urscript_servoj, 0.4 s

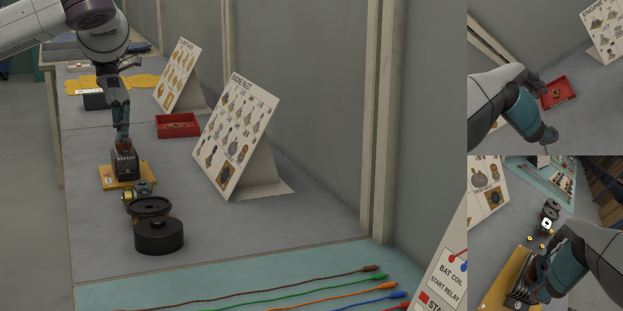R joints 145 23 -118 116 -78 103 -3, 592 -87 138, 0 -1 -100, -4 -100 1, 63, tips 21 1 153, 21 112 155, 9 56 78. L joints 95 71 -36 127 73 -93 44, 614 337 305, 0 0 -100, -100 5 0, 80, tips 21 -8 153, 34 -108 155, 9 -108 154. Torso joints 384. Base. Camera 382 -1827 628, 28 91 -31, 95 -31 -3
servoj([2.5341, 0.3986, -2.0513, 2.0225, -1.3657, 1.7943, -0.0524]) # right
rq_move(120) # right
set_thumb([0.021, 0.001, 0.153]) # right
set_index([0.021, 0.112, 0.155]) # right
set_middle([0.009, 0.056, 0.078]) # right
servoj([1.6518, 1.2456, -0.6231, 2.2206, 1.2805, -1.6248, 0.7687]) # left
rq_move(84) # left
set_thumb([0.021, -0.008, 0.153]) # left
set_index([0.034, -0.108, 0.155]) # left
set_middle([0.009, -0.108, 0.154]) # left
set_torso([0.384])
set_base([0.000, 0.000, 0.0000])

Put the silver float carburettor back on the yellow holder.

servoj([2.5092, 0.3944, -2.0626, 2.0223, -1.3905, 1.7791, -0.0391]) # right
rq_move(153) # right
set_thumb([0.022, 0.009, 0.154]) # right
set_index([0.022, 0.103, 0.156]) # right
rq_move(85) # left
set_index([0.034, -0.108, 0.154]) # left
set_base([0.000, 0.000, -0.0001])
